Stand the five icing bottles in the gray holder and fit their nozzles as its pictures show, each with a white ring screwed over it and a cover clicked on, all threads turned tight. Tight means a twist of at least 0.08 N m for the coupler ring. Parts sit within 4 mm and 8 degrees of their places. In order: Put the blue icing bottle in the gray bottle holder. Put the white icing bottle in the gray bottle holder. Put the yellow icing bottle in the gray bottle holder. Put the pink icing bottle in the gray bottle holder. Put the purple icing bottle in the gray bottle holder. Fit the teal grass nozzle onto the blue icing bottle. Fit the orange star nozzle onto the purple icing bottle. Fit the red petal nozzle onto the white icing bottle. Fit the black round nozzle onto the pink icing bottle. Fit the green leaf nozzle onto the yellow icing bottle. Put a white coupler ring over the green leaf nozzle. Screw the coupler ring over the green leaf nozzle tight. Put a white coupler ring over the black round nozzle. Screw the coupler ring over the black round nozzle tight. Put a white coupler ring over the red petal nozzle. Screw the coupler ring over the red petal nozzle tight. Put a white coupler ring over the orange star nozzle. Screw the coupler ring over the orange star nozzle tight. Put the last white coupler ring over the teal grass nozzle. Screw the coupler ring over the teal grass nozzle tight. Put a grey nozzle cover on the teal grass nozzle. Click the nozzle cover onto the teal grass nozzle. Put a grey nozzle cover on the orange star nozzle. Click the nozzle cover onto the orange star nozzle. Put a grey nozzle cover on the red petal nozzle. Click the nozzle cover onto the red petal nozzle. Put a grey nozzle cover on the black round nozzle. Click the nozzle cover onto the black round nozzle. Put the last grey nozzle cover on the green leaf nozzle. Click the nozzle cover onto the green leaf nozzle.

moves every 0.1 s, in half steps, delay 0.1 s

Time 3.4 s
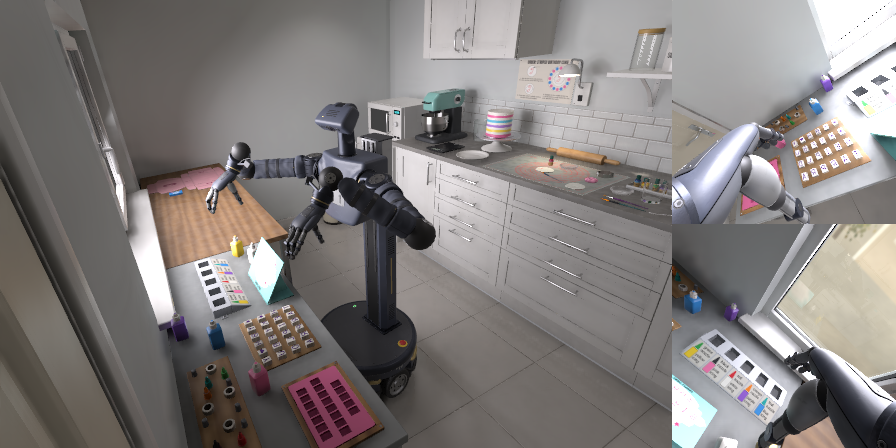C526 R382639591500600500418500442096t515488623i521606624m504606625r487607622l472604602e385628675 L467640501500600500582500558096t515512623i521394624m504394625r487393622l472396602e553634499

hold
R500496500 L500496500
R500488500e500488500 L500488500e500488500
R500476500e500474500 L500476500e502474501
R502464501e500464500 L502464501e502462501
R502456501e500456500 L500456503e500454500
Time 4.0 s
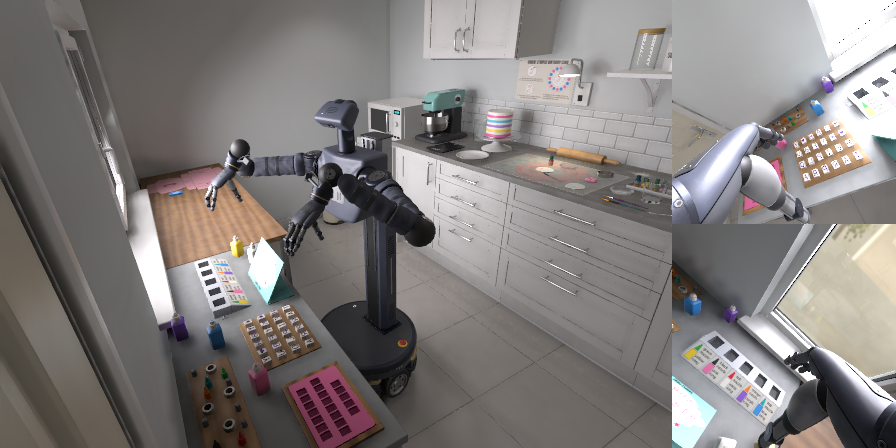C526 R382635591500600500418500442096t515488623i521606624m504606625r487607622l472604602e385625675 L467636501500600500582500558096t515512623i521394624m504394625r487393622l472396602e553631499

R500448500e500450497 L500446500e496452499
R500442500e500448497 L500442500e491454498
R500450500e500452500 L500452500e496456499
R500462500e500460500 L500462500e502460501
R500460500e500460500 L500460500e500460500
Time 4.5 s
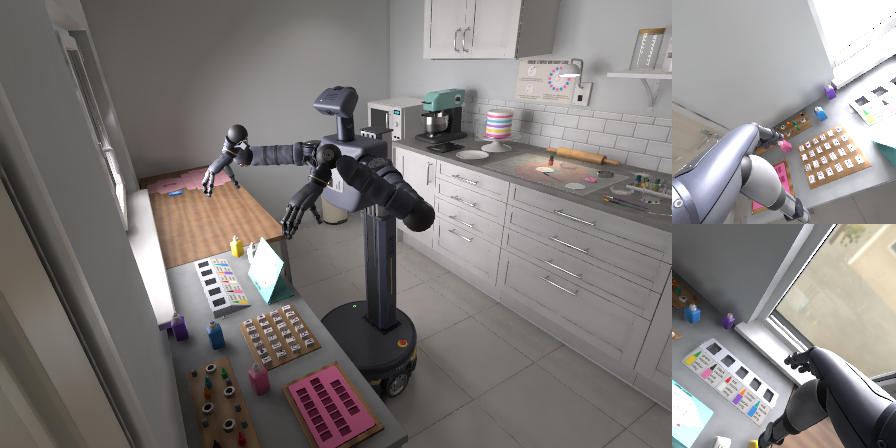C526 R382621591500600500418500442096t515488623i521606624m504606625r487607622l472604602e385612674 L467622501500600500582500558096t515512623i521394624m504394625r487393622l472396602e552619498

R500460500e500460500 L500460500e500460500
R500462500e500462500 L500460500e500462500
R502462501e500462500 L500460500e502460501
R502458501e500458500 L500458500e503456500
R500462500e500464500 L502464501e502462501
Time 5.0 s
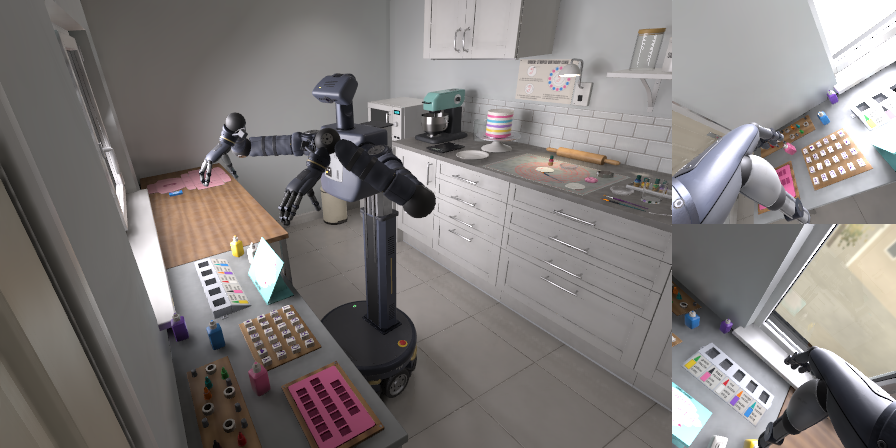C526 R383610591500600500419500442096t515488623i521606624m504606625r487607622l472604602e385601674 L466611501500600500582500558096t515512623i521394624m504394625r487393622l472396602e552608498

R500460500e500462500 L502462501e500464500
R500464500e500462500 L500464500e502462501
R499462502e500462503 L500462500e502460501
R499464502e500462503 L500464500e504458501
R500472500e500466503 L500472500e509462502
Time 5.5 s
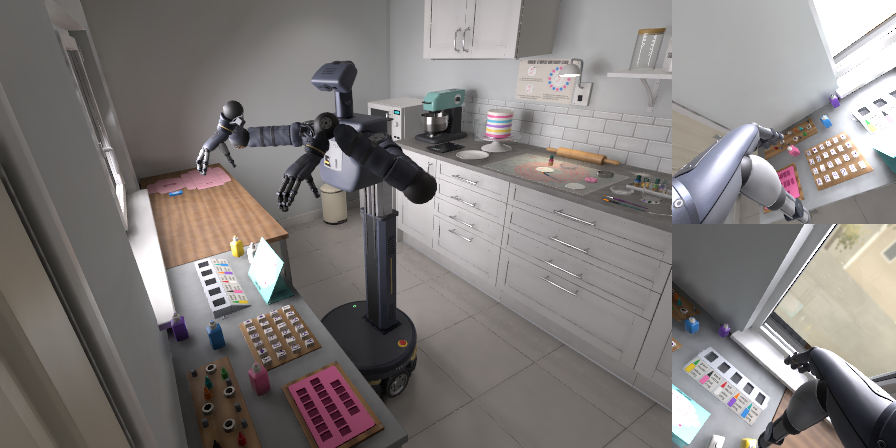C526 R382599591500600500418500442096t515488623i521606624m504606625r487607622l472604602e385590674 L467600501500600500582500558096t515512623i521394624m504394625r487393622l472396602e552597498

R502484501e500480503 L502482501e504478501
hold
hold
hold
hold
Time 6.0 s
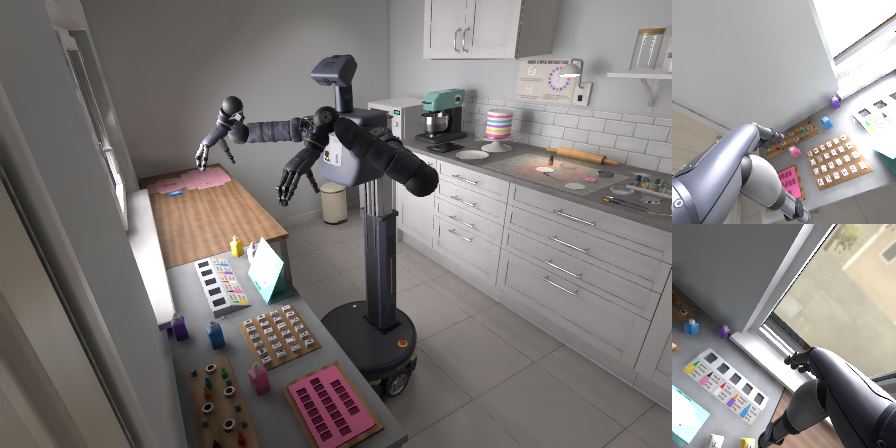C526 R382596591500600500418500442096t515488623i521606624m504606625r487607622l472604602e385586675 L467597501500600500582500558096t515512623i521394624m504394625r487393622l472396602e553591499

hold
hold
Ri501500500r500495501
Rm501500500r500472499l501485506
Ri502500500m502500500r501440477l505454502
Rr502441452l507437478
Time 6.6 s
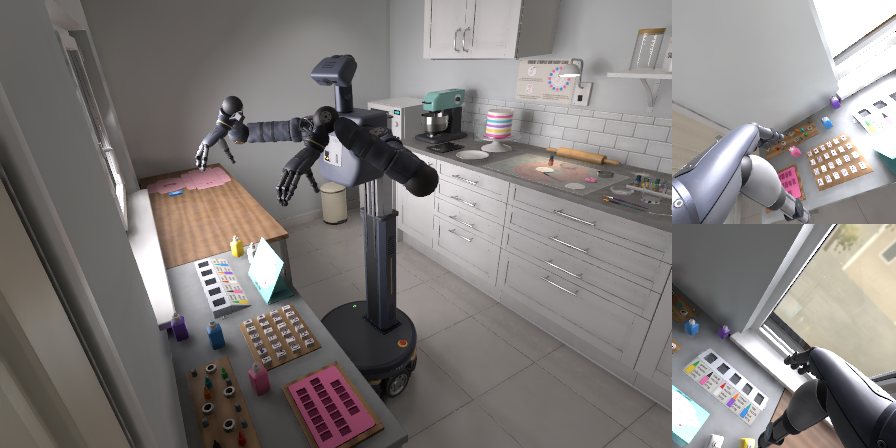C526 R382596591500600500418500442096t515488623i522605624m504606625r487598623l472602604e385586675 L467597501500600500582500558096t515512623i521394624m504394625r487393622l472396602e553591499

Rr505465447l506452454
Rr503491467
Rr500499491
Rr500500498l500501493
Rr499501498l500501496 B500500502
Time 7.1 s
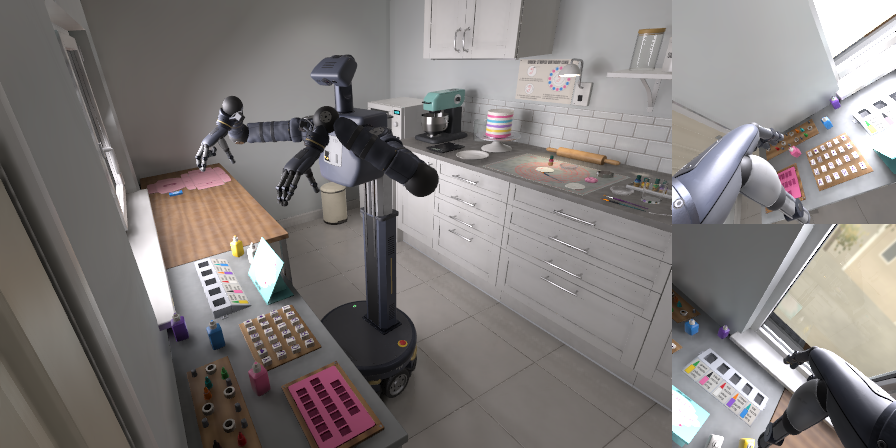C526 R383596591500600500418500442096t515488623i523606624m506606625r491540568l479538564e385586675 L467597501500600500582500558096t515512623i521394624m504394625r487393622l472396602e553591499

B500500508
L500500500 B500500518
B500500530
R504498495 B500500541
L504500498 B500500550
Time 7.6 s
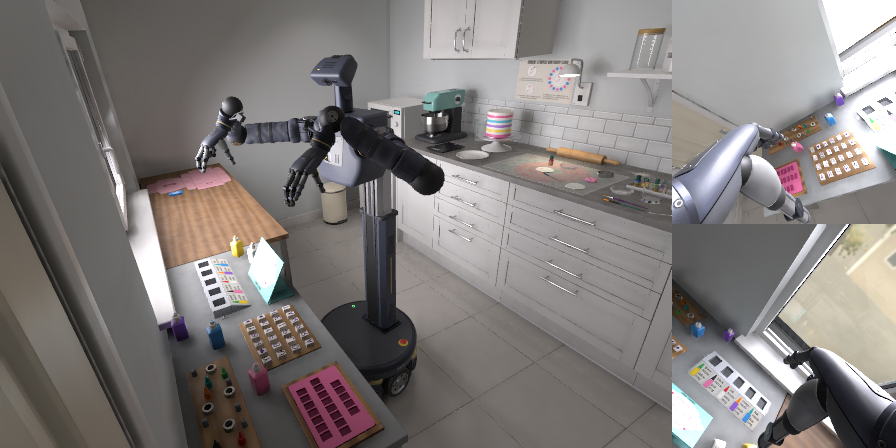C526 R385596585500600500422500438096t515488623i523606624m506606625r490540567l478539560e383586668 L473597499500600500578500562096t515512623i521394624m504394625r487393622l472396602e560591501

R503500497 L504500499 B500500557
R501500499 B500500563
B500500569
L503500500 B500500574
B500500576
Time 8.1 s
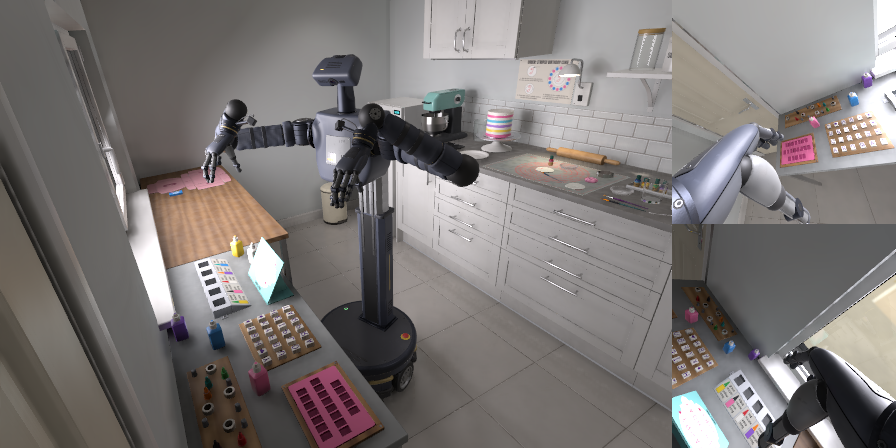C526 R400596556500600500438500422096t515488623i523606624m506606625r490540567l478539560e379586637 L505597493500600500562500578096t515512623i521394624m504394625r487393622l472396602e589591515

B500500577
B500500577
B500500575
B500500571
B500500565
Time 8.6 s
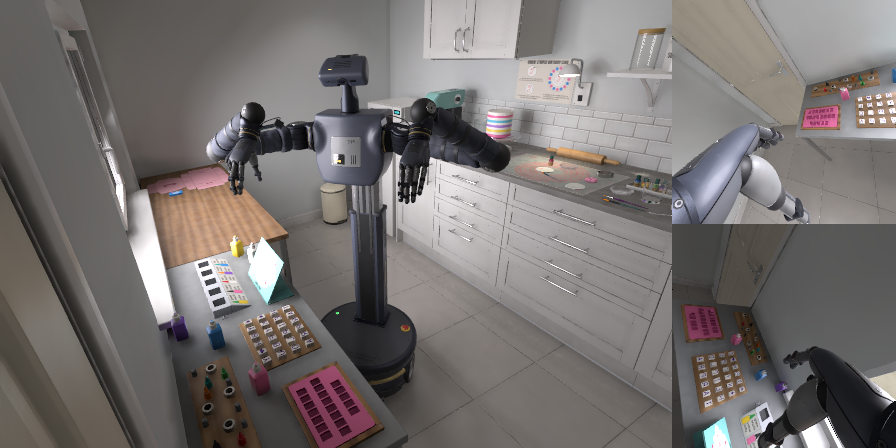C526 R428596526500600500463500407096t515488623i523606624m506606625r490540567l478539560e384586597 L548597497500600500537500593096t515512623i521394624m504394625r487393622l472396602e621591542

B500500559
L498498500 B500500551
B500500543
B500500533
R496500500 L496500500 B500500523
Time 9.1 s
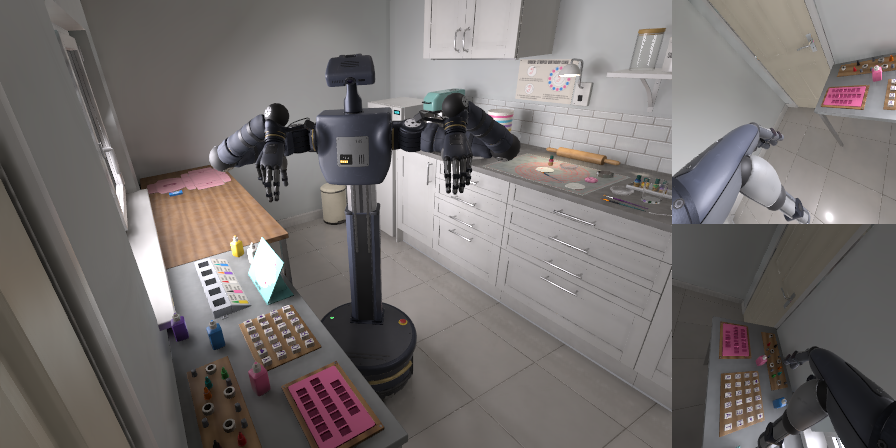C526 R454596510500600500484500401096t515488623i523606624m506606625r490540567l478539560e396585570 L577597507500600500516500599096t515512623i521394624m504394625r487393622l472396602e639591567

B500500512
R496500502 L496500498
R496500502
L498498500
hold
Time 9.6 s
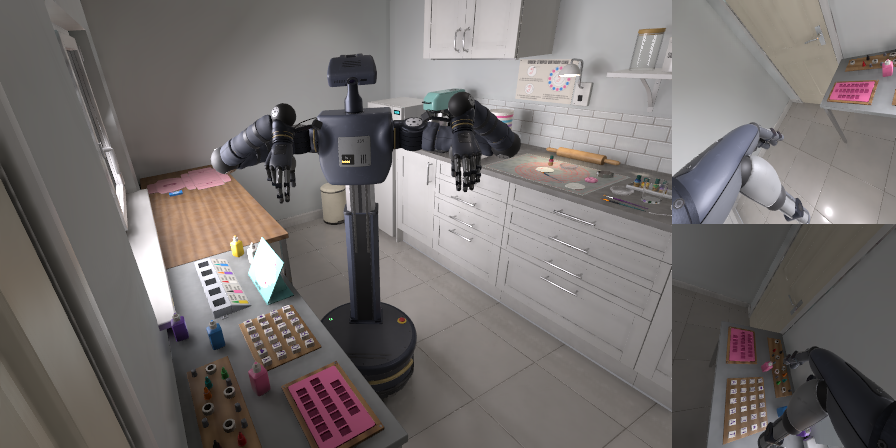C526 R459596507500600500489500401096t515488623i523606624m506606625r490540567l478539560e398586565 L582597510500600500511500599096t515512623i521394624m504394625r487393622l472396602e641592572

hold
hold
E491500
E467500
E436500
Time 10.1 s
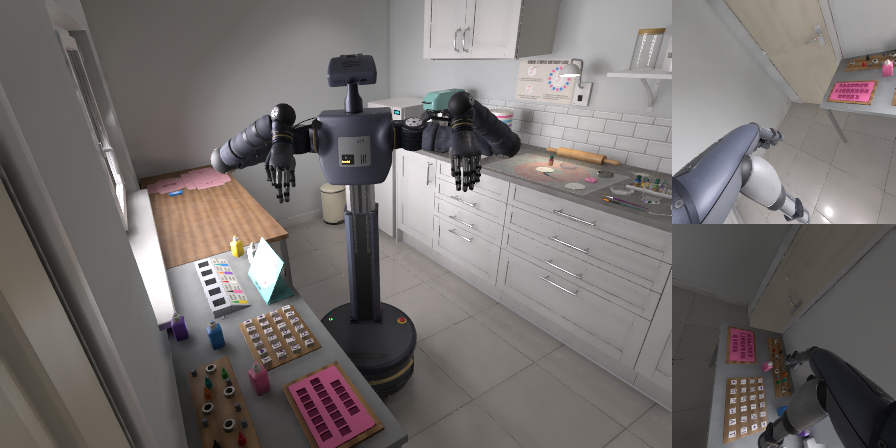C526 R459596507500600500489500401096t515488623i523606624m506606625r490540567l478539560e398586565 L582597510500600500512500599096t515512623i521394624m504394625r487393622l472396602e641591572

E412500
E407500
E425500
E455500
hold
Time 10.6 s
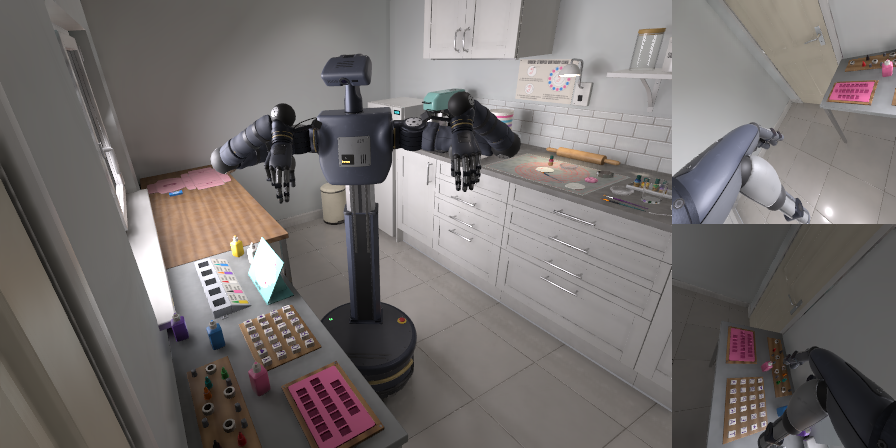C526 R459596507500600500488500401096t515488623i523606624m506606625r490540567l478539560e398586565 L582597510500600500512500599096t515512623i521394624m504394625r487393622l472396602e641591572

hold
hold
hold
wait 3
R504502502501498497500
R513506506505492492500
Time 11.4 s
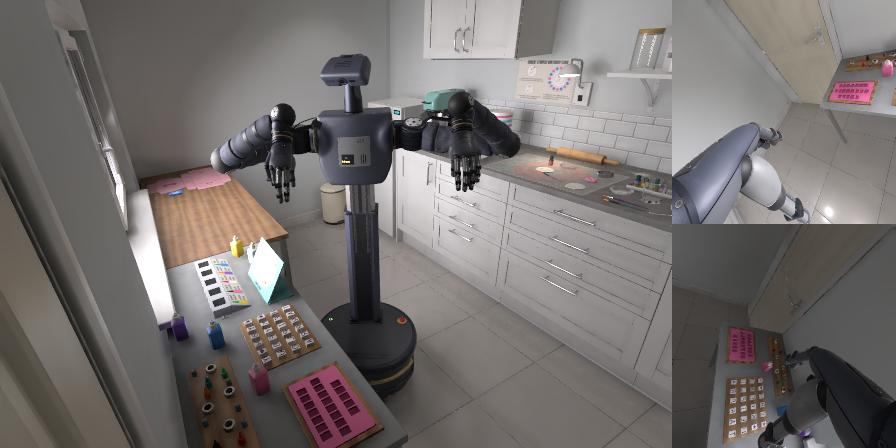C526 R459596507500600500489500401096t515488623i523606624m506606625r490540567l478539560e398586565 L582597510500600500512500599096t515512623i521394624m504394625r487393622l472396602e641591572

R525508511508486486500e491498505
R536510518510482478500e488498512
R544510527512478472500e484500516
R553506534514474464500e484502516
R559496542517474455500e483506519
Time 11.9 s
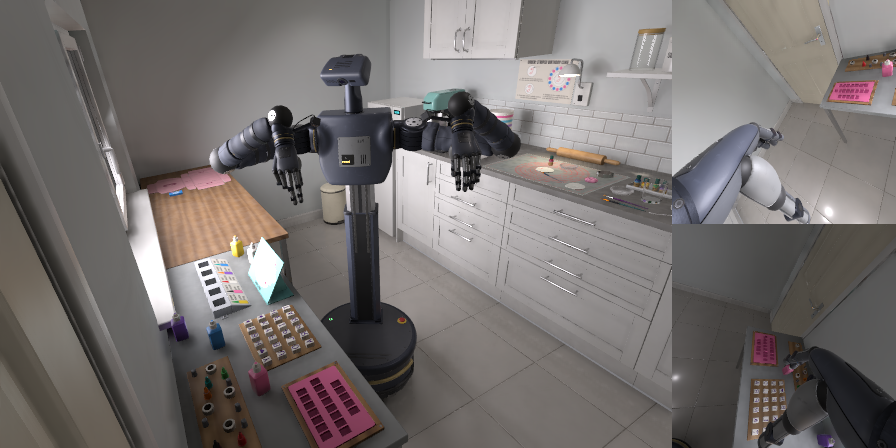C526 R467598512515598509504508400096t515488623i523606624m506606625r490540567l478539560e396586567 L582597510500600500512500599096t515512623i521394624m504394625r487393622l472396602e641591572

R562484547521474448500e483506522 Le500498500
R564470550519476442500e481506523
R560454550521482437500e480508526
R551436547523486433500e478500529
R540422539525492432500e480500528
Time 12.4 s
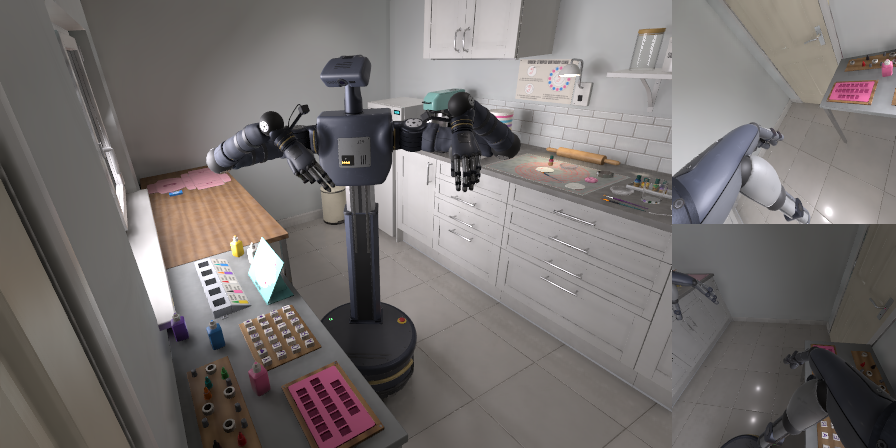C526 R486591525556576533532516407096t515488623i523606624m506606625r490540567l478539560e391587573 L582597510500600500512500599096t515512623i521394624m504394625r487393622l472396602e641592572

R526414529525498432500e481508527
R514410515526502434500e481508527
R501412502526506438500e483500526
R490420492525510444500e485500525
R482430485523512452500e487504522
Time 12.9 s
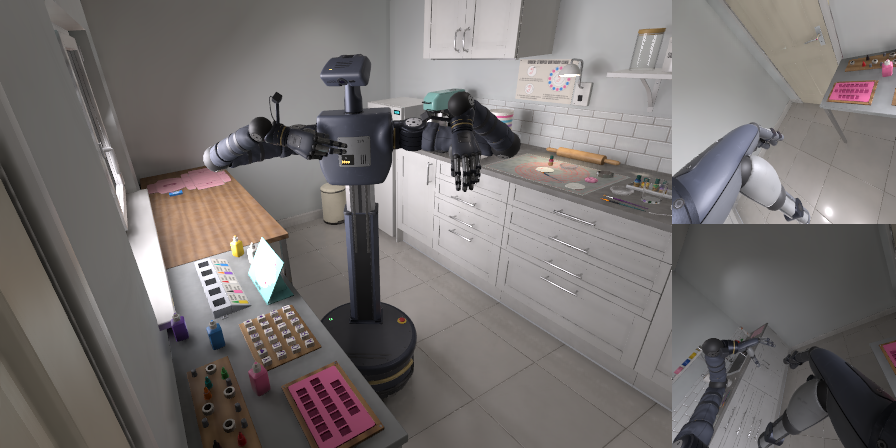C526 R494566532587521545543513411096t515488623i523606624m506606625r490540567l478539560e386588581 L582597510500600500512500599096t515512623i521394624m504394625r487393622l472396602e641591572

R478442483521512460500e490506518
R477454481517512467500e494506513
R481468483514510476500e492502514
R487482489508506486500e497502506
R495492496503502494500e498500504
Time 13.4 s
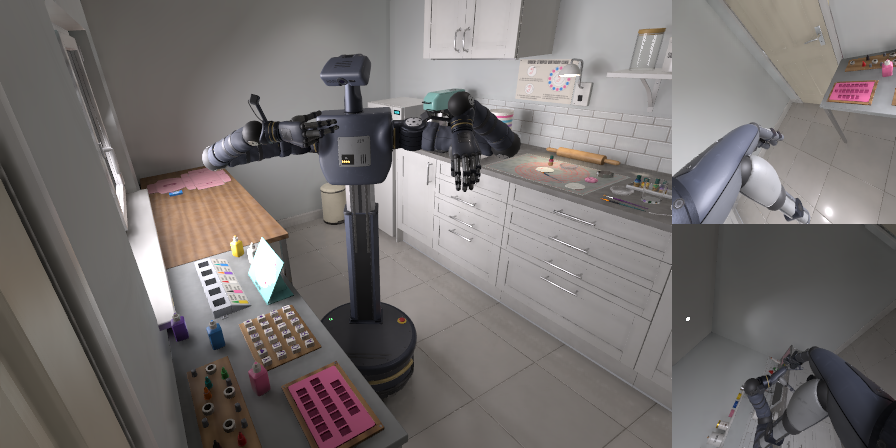C526 R488550527592482535538515409096t515488623i523606624m506606625r490540567l478539560e384588585 L582597510500600500512500599096t515512623i521394624m504394625r487393622l472396602e641591572

hold
hold
hold
hold
R499500498
R499500494502502499500
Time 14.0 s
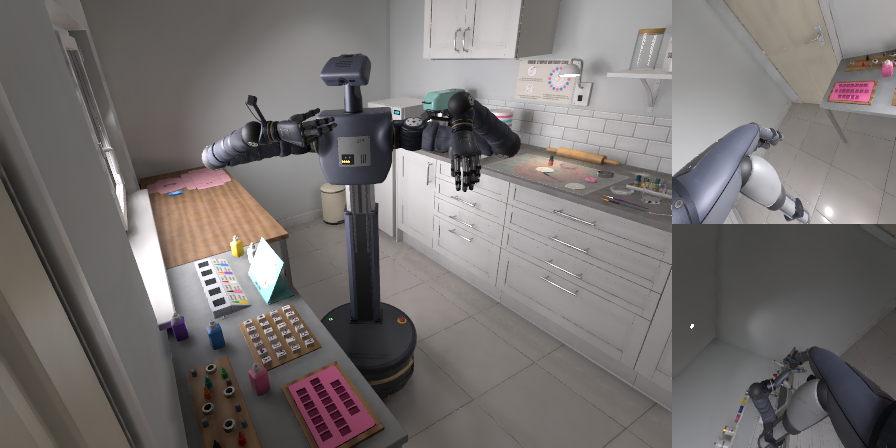C526 R488549527592479534538515409096t515488623i523606624m506606625r490540567l478539560e383588586 L582597510500600500512500599096t515512623i521394624m504394625r487393622l472396602e641591572

R497500488506508499500
R495500480511512498500e499494503
R490498471511516496500e498498504
R487498461514520492500e498494504
R482494457515522491500e497490506
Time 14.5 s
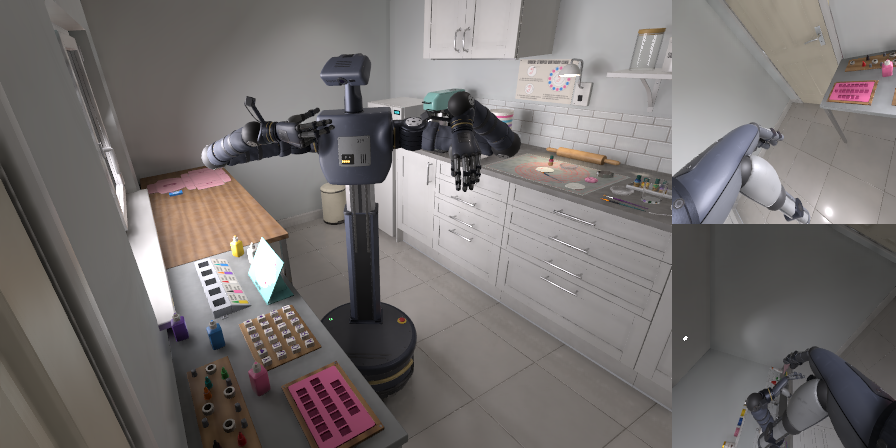C526 R487548522594475525530520407096t515488623i523606624m506606625r490540567l478539560e383587586 L582597510500600500511500599096t515512623i521394624m504394625r487393622l472396602e641591572

R476488456515524486500e497488506
R472484456515526482500e495488508
R467478459515524477500e494486510
R462470467512522472500e496484509
R459466473507520468500e494484513
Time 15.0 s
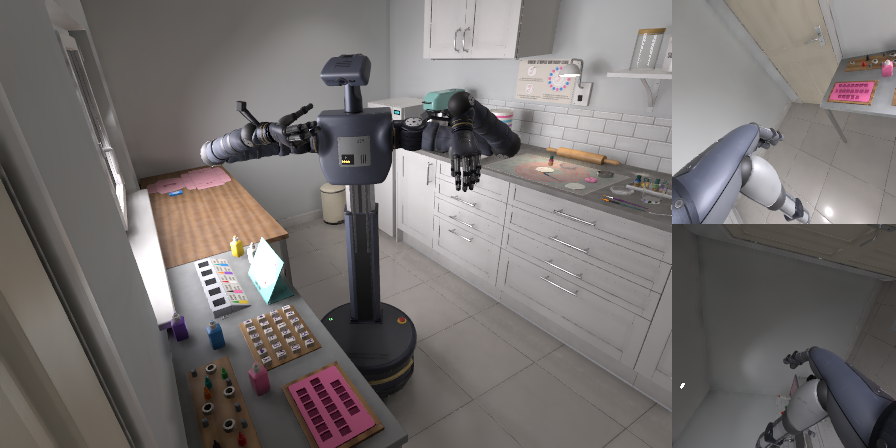C526 R479544508591459499513531406096t515488623i523606624m506606625r490540567l478539560e382584588 L582597510500600500512500599096t515512623i521394624m504394625r487393622l472396602e641591572

R459462482503514466500
R460458491502508464500e495484512
R463458504499500463500e497484511
R467458515495494464500e495488512
R472460523492488467500e495490512
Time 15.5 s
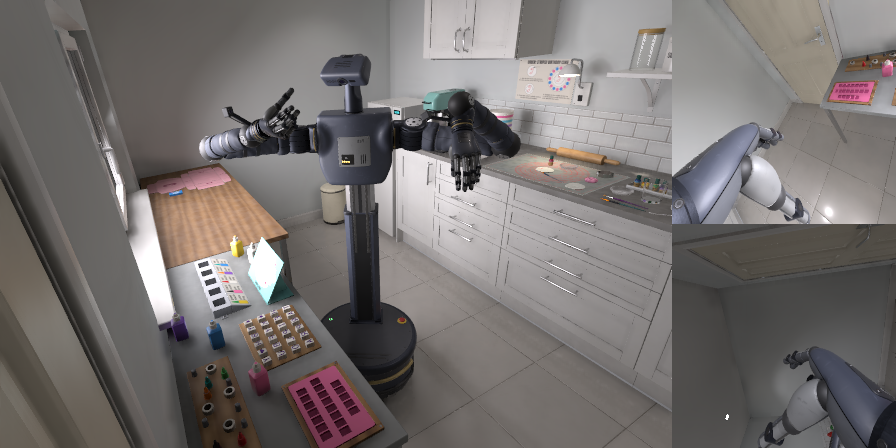C526 R469533504575435488511530405096t515488623i523606624m506606625r490540567l478539560e381580591 L582597510500600500512500599096t515512623i521394624m504394625r487393622l472396602e641592572

R478464529492482470500e495488512
R484470535492478475500e497486511
R490476538492474479500e495490512
R495482538495474484500e498494508
R497488534496474489500e498492508
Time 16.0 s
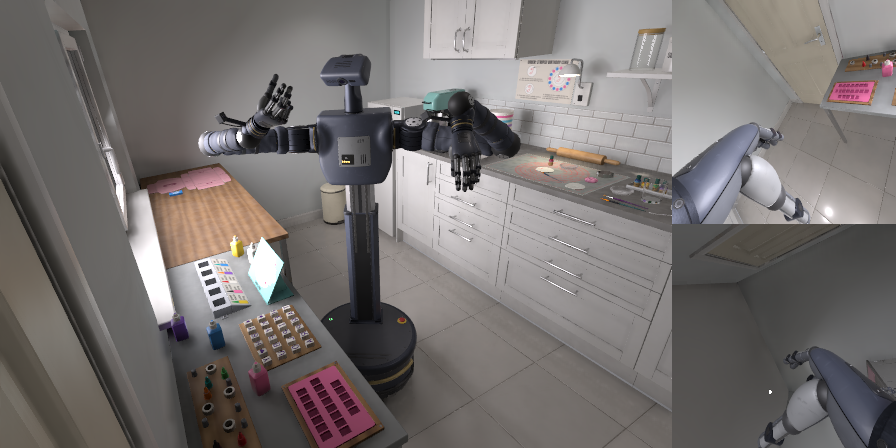C526 R462522514553415506536516408096t515488623i523606624m506606625r490540567l478539560e380577594 L582597510500600500512500599096t515512623i521394624m504394625r487393622l472396602e641591572

R498492532495476491500
R499494526497480495500
R501496521498484497500
R502498515499488498500
hold
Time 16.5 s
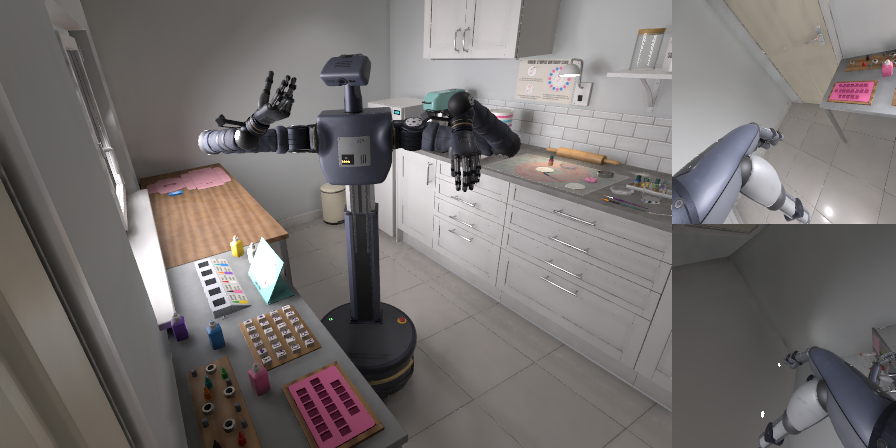C526 R461520522544412518555510417096t515488623i523606624m506606625r490540567l478539560e379576596 L582597510500600500512500599096t515512623i521394624m504394625r487393622l472396602e641591572

hold
R500500500
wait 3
R497496499502498496500
R494488497505496488500e502492496
R490480492508494482500e505484492
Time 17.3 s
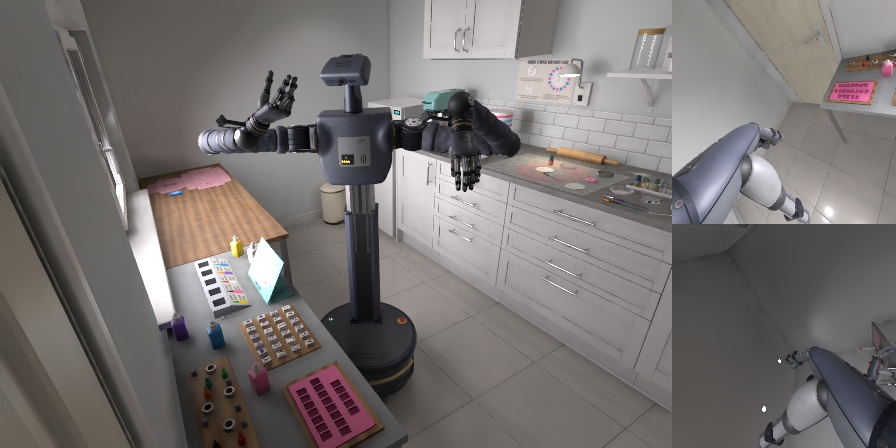C526 R461520523542411519558510419096t515488623i523606624m506606625r490540567l478539560e379576596 L582597510500600500512500599096t515512623i521394624m504394625r487393622l472396602e641591572

R486476488513494474500e505482492
R478474483515494470500e507480491
R474476476517496469500e508476490
R472480472518498468500e508478490
R473486474518500471500e506482494
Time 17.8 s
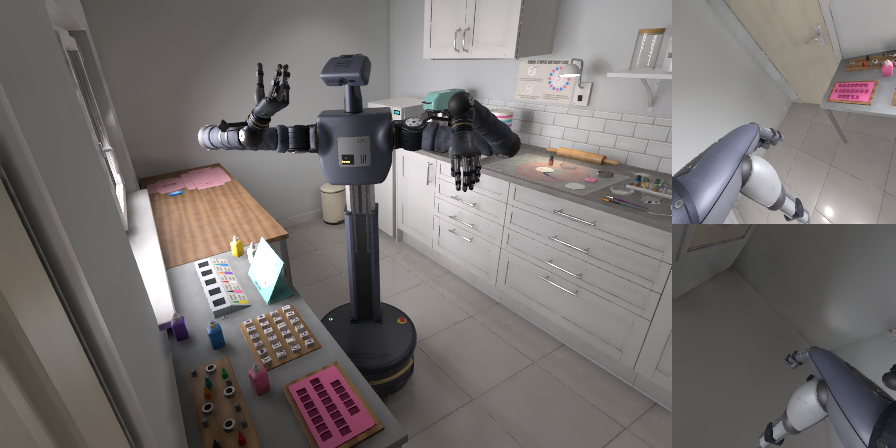C526 R455513518519402510563504423096t515488623i523606624m506606625r490540567l478539560e381571594 L582597510500600500512500599096t515512623i521394624m504394625r487393622l472396602e641591572

R481492479515502477500e506484494
R486496485511502487500e506490494
R493498492505500492500e500496500
hold
R501500502500500500500
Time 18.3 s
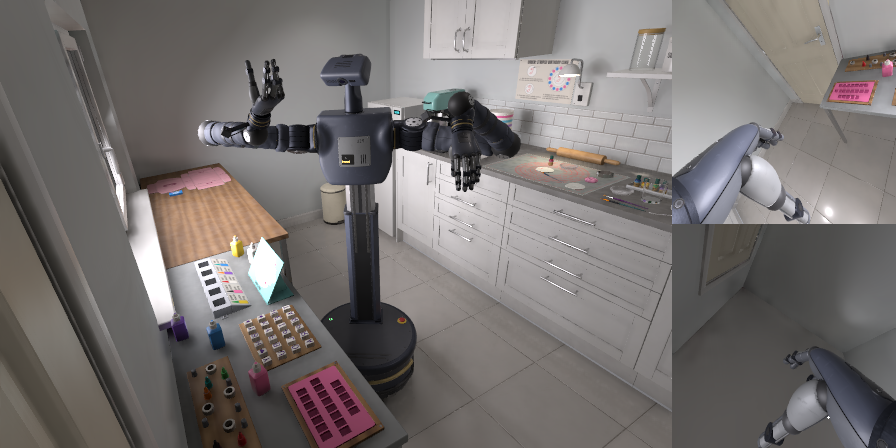C526 R449511513501400498563502423096t515488623i523606624m506606625r490540567l478539560e382567592 L582597510500600500512500599096t515512623i521394624m504394625r487393622l472396602e641591572

hold
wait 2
R500498500
R505498492506494494500
R516496484514484485500e508502479
R525496476522476478500e512508470
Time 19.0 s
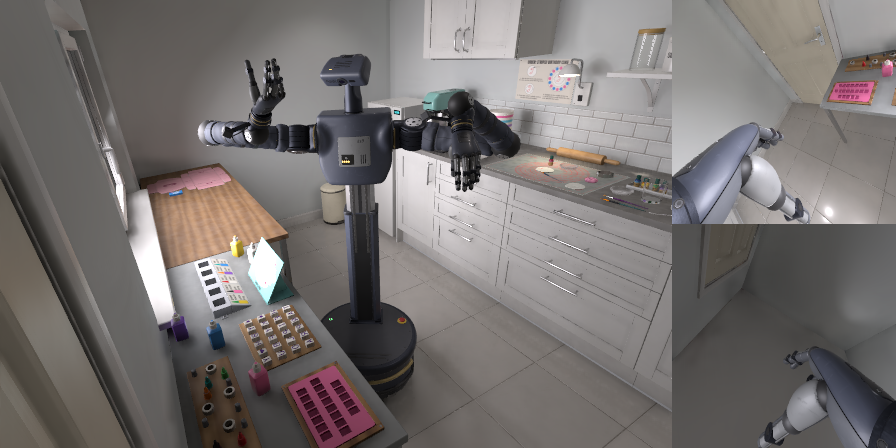C526 R450510512499400497565502424096t515488623i523606624m506606625r490540567l478539560e383567592 L582597510500600500512500599096t515512623i521394624m504394625r487393622l472396602e641591572

R525500476521478481500e511508472
R515500486512488488500
hold
R499500503
hold
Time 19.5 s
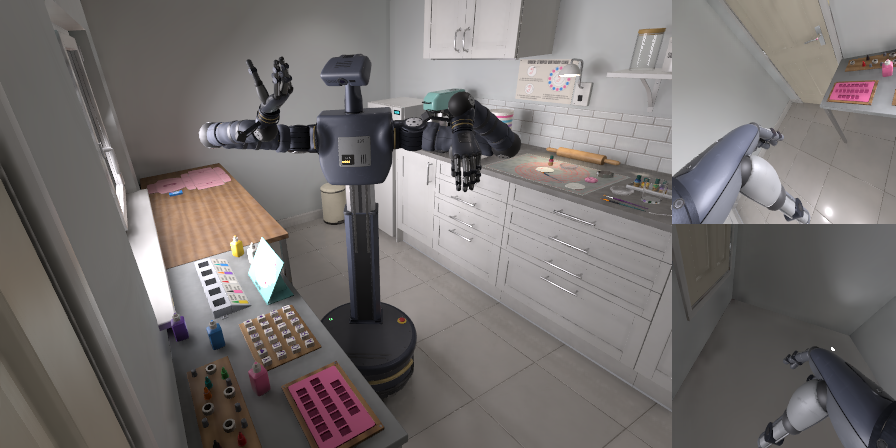C526 R454510507487402483575502434096t515488623i523606624m506606625r490540567l478539560e385568586 L582597510500600500512500599096t515512623i521394624m504394625r487393622l472396602e641591572

hold
R502500499502498499500
R501500497504494495500e500488504
R496500498506490490500e502474508
R494500497506486487500e503466512
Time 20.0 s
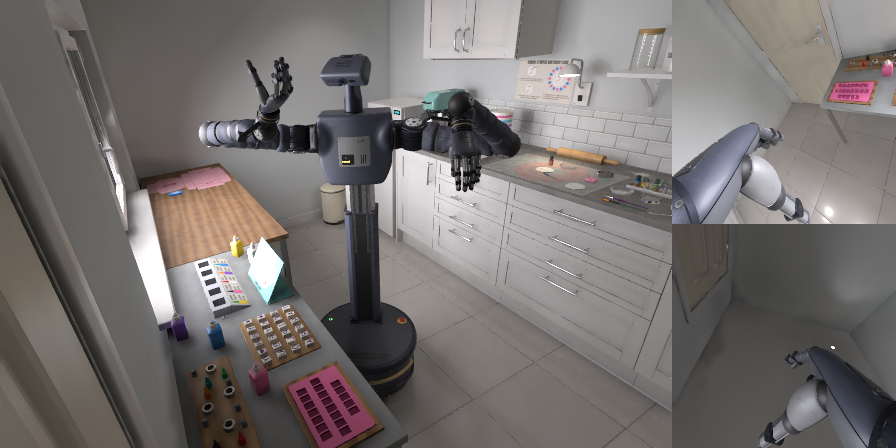C526 R454510507485403480577501437096t515488623i523606624m506606625r490540567l478539560e385567587 L582597510500600500512500599096t515512623i521394624m504394625r487393622l472396602e641591572

R494502497507488489500e504470511
R494500497505494492500
hold
hold
hold
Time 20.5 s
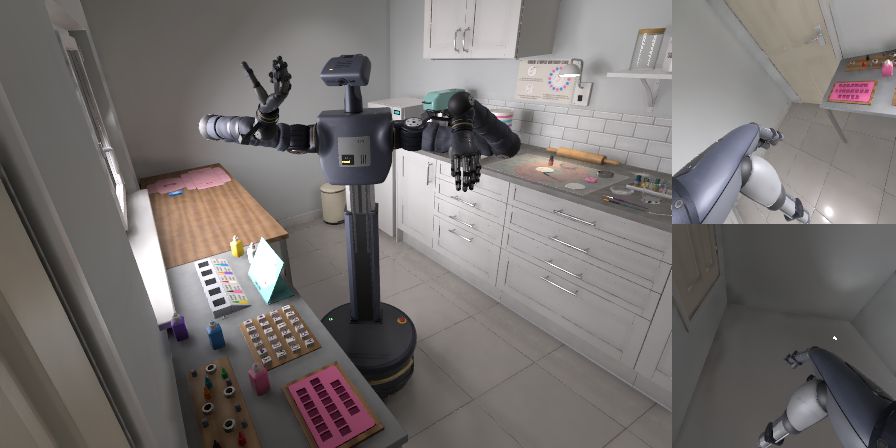C526 R452510506480405475582498442096t515488623i523606624m506606625r490540567l478539560e386562589 L582597510500600500511500599096t515512623i521394624m504394625r487393622l472396602e641592572

hold
R501500502500498500500
R509500499502496499500e504486500
R520498498503492498500e513466499
R528496497505488497500e519452500
R528496497505488497500e522452501
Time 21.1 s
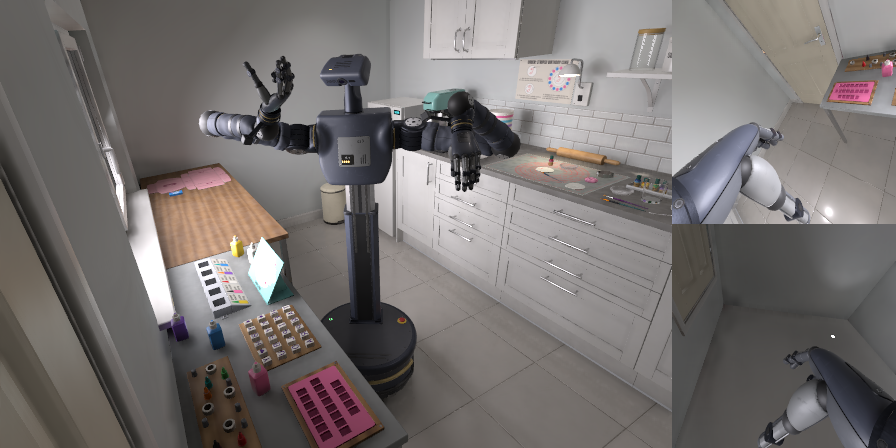C526 R455510505480406472584498446096t515488623i523606624m506606625r490540567l478539560e387558588 L582597510500600500512500599096t515512623i521394624m504394625r487393622l472396602e641591572

R518498499503492498500e515464503
R506500499e507484500
Re503494501
hold
hold
